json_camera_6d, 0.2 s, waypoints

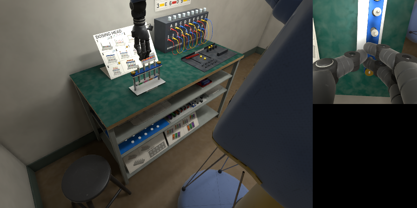R -83 -278 965, 1 72 69, 62 54 -57, 0, tips 0 -7 176, 15 7 178, -15 7 178. Base. Camera 1474, -1 -73 -68
{"arm": {"position": [-0.083, -0.278, 0.965], "rotation": [0.787, -0.431, 0.441, 0.617, 0.538, -0.574], "gripper": 0.000, "thumb": [0.000, -0.007, 0.176], "index": [0.015, 0.007, 0.178], "middle": [-0.015, 0.007, 0.178]}, "base": [0.000, 0.000, 0.000]}

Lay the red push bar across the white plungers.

{"arm": {"position": [-0.071, -0.290, 0.970], "rotation": [0.787, -0.432, 0.441, 0.617, 0.538, -0.574], "gripper": 0.000, "thumb": [0.000, -0.010, 0.176], "index": [0.015, 0.009, 0.178], "middle": [-0.015, 0.009, 0.178]}, "base": [0.000, 0.000, 0.000]}
